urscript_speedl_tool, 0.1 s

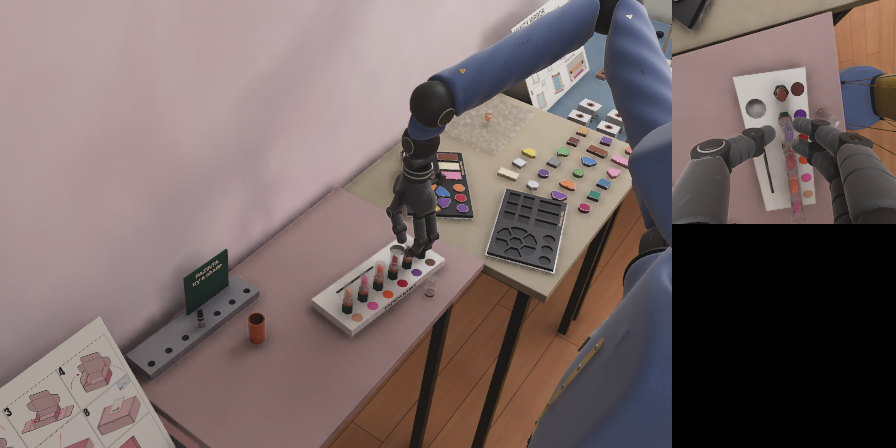R 210 1114 1206, 1 100 -6, 56 -5 -83, 21, tips 0 -23 176, 15 20 178, -15 21 178. Camera 1211, 3 66 75, 100 -4 0

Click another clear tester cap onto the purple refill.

speedl(in_tool([0.000, 0.000, 0.000, 0.00, 0.00, 0.00]), a=5)
rq_move(201)
set_thumb([0.000, 0.000, 0.000])
set_index([0.000, 0.015, -0.001])
set_middle([0.000, 0.015, 0.000])
